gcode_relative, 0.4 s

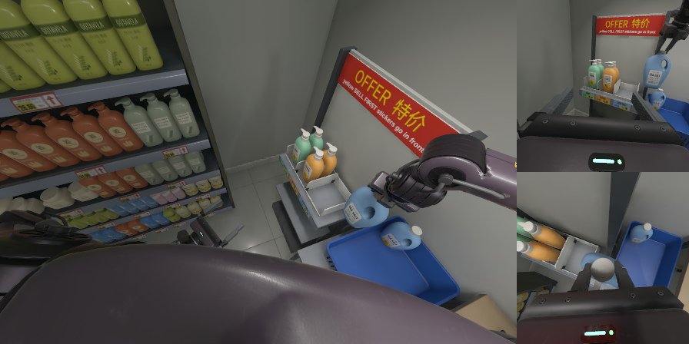R 427 -324 535, 40 -28 -87, -56 -83 1, 42. L 307 151 434, 81 -59 0, -59 -81 0, 110. Base. Camera 124 11 1020, 54 10 -84, 19 -98 0

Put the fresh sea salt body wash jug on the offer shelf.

T1 G91 G1 X63.9 Y42.9 Z48.5 A-0.3 B-0.3 C0.9 S31.6
T2 G91 G1 X0.6 Y0.3 Z-0.2
